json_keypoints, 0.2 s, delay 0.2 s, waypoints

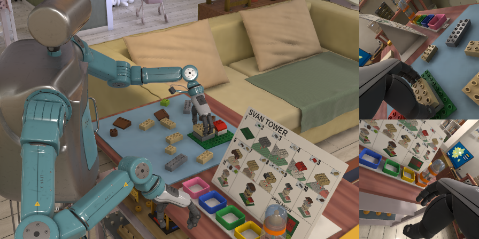R 385 -321 947, 0 0 -100, 100 0 0, 57, tips 15 10 124, 21 83 125, 4 83 125. L 531 318 857, 1 1 -100, -47 88 1, 58, tips 15 -9 124, 21 -82 125, 4 -82 125. Base. Camera 308 -1316 1852, 7 86 -50, 100 -8 1
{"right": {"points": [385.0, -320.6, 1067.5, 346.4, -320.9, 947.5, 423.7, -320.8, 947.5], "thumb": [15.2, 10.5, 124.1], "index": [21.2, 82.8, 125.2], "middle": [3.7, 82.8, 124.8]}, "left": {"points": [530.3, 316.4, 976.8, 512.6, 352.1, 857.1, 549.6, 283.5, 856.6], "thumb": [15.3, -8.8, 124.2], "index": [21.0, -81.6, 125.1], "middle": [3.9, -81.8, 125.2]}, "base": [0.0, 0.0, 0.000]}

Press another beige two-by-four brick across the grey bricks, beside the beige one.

{"right": {"points": [385.2, -321.9, 1067.2, 346.1, -321.7, 947.2, 424.1, -321.8, 947.2], "thumb": [15.4, 10.0, 124.1], "index": [21.1, 82.9, 125.2], "middle": [3.7, 83.0, 124.8]}, "left": {"points": [530.3, 315.7, 972.8, 516.3, 345.7, 853.2, 546.1, 289.8, 852.5], "thumb": [16.3, -31.9, 121.3], "index": [21.0, -66.8, 123.3], "middle": [4.0, -72.9, 123.3]}, "base": [-0.1, 0.1, 0.000]}
